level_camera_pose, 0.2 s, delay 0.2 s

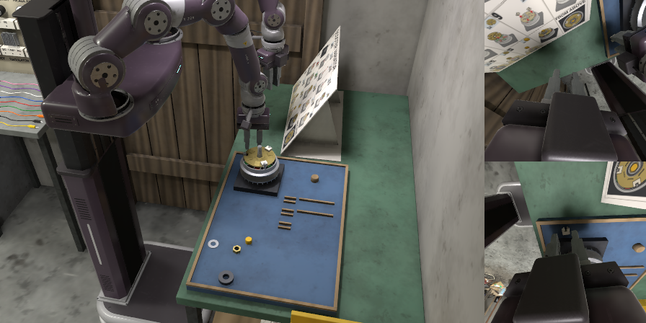R 16 923 1175, 0 100 0, 100 0 -7, 25. L 77 796 1321, -1 100 0, -74 -1 -68, 22. Base. Camera 1849, -1 65 76, 100 2 0
R504731544500600500600500493025 L519699580499600500426499432022 B500500500

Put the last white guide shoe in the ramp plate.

R504734544500600500600500493025
